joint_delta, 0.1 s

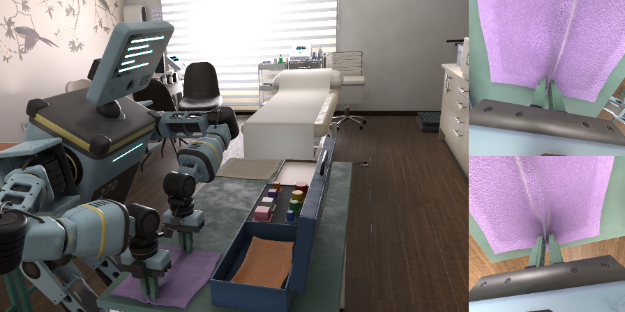R joints 127 66 -116 136 -102 74 -18, 354 -276 17, -1 0 -100, 100 -3 -1, 10. L joints 125 1 -109 106 -90 71 12, 359 -60 17, 0 1 -100, -100 3 0, 8. Torso joints 376. Base. Camera 840 -1014 654, -29 90 -32, 95 29 -7

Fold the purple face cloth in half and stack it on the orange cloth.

R499500499500499499500497 L499500499499499500500501 B500500500
